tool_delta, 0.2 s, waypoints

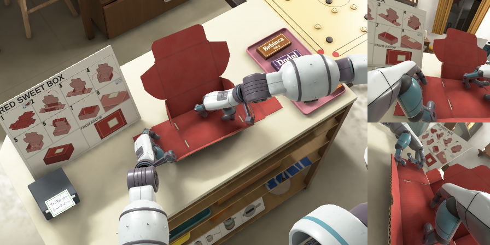R 124 1619 980, -2 100 9, -98 -4 22, 31, tips 20 23 138, 23 94 140, 8 54 93. L -51 1606 857, 54 72 44, 63 0 -78, 34, tips 23 -21 139, 23 -96 141, 9 -54 93. Base. Camera 1627, 1 86 51, 100 -1 0

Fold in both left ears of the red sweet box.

R500499519504500500507t499500501i498512504 L497498502500500500501t499500500i500500500m500500500 B500500500
